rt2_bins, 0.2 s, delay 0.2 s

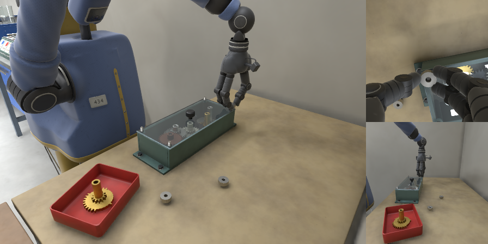R 595 210 925, 0 0 -100, -26 -96 0, 17, tips 0 -21 176, 15 18 178, -15 18 177. Base. Camera 1000 -501 1283, -58 65 -48, 74 67 0

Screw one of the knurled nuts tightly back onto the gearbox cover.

0 128 127 128 129 126 48 251 128 128 128 128 128 128 128 128 128 128 128 128
